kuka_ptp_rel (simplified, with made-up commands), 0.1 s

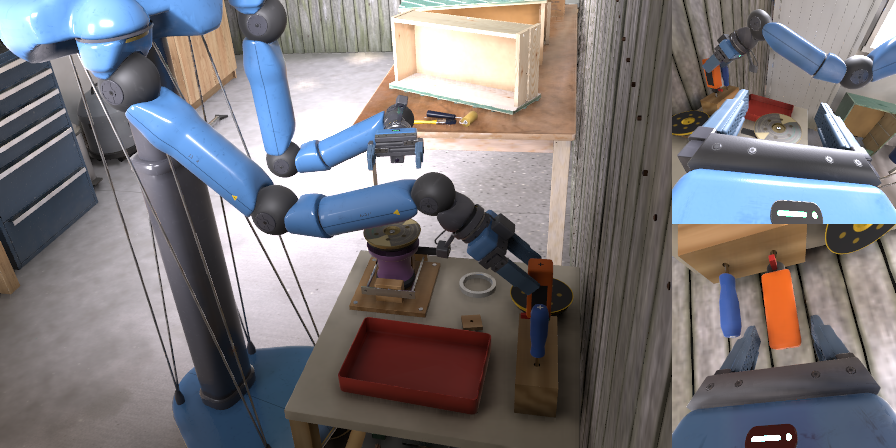R joints -10 40 68 4 -60 -5, 808 -80 1009, 72 18 -67, -24 97 0, 72. L joints 22 -6 120 89 -90 114, 447 126 1073, 39 -92 -2, -92 -39 0, 94. Torso joints 684. Base. Camera 1063 -1038 1720, -48 71 -51, 86 50 -11

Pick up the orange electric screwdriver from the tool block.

R: PTP_REL {A1 -0.07, A2 1.63, A3 -4.44, A4 0.08, A5 2.82, A6 -0.15}
L: PTP_REL {A1 -0.02, A2 -0.02, A3 0.05, A4 -0.01, A5 0.02, A6 0.01}
